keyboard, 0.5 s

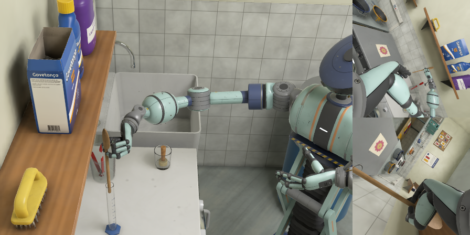R -214 1095 1240, -82 3 -57, 57 -2 -82, 1, tips 18 34 107, 19 55 108, 6 45 63, -10 43 56. L 394 996 1106, -58 0 81, 74 -42 53, 96, tips 15 12 123, 21 -106 124, 4 -106 125, -13 -107 122. Camera 1508, 2 60 80, 100 -3 0

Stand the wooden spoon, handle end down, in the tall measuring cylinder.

R> f82 w1 x1
